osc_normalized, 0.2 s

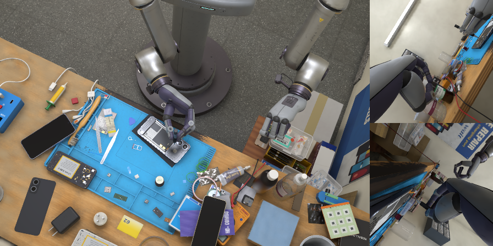R 676 113 82, 99 15 -8, -16 98 -8, 5, tips 16 39 137, 23 61 138, 6 61 137, -12 59 134. L 620 385 113, 71 6 -70, -63 49 -60, 0, tips 16 -42 112, 23 -56 113, 5 -32 80, -11 -28 71. Camera 1059 178 1154, -37 -4 -93, -28 96 7

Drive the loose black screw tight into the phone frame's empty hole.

[-0.003, 0.002, -0.014, 0.000, 0.000, 0.000, 1.00, 0.000, 0.000, 0.000, 0.000, 0.000, 0.000, 0.000, 0.000, 0.000, 0.000, 0.000, 0.000, 0.000, 0.000, 0.000, 0.000, 0.000, 0.000, 0.99, 0.009, -0.021, -0.007, 0.001, 0.014, -0.014, 0.000, -0.003, 0.028, 0.000, 0.002, 0.025]
